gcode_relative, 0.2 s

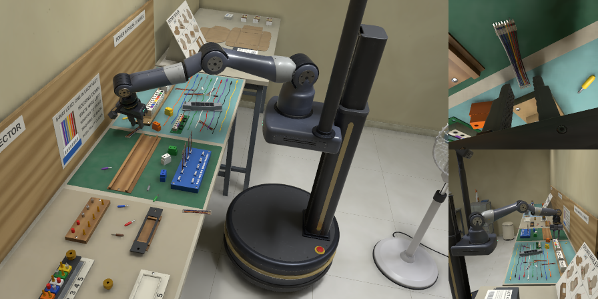R 680 185 25, -6 -33 -94, 98 -22 1, 27. Base. Camera 165 1489 922, 9 -80 -59, -98 -17 8

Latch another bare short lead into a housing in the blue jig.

G91 G1 X0.2 Y0.0 Z-9.8
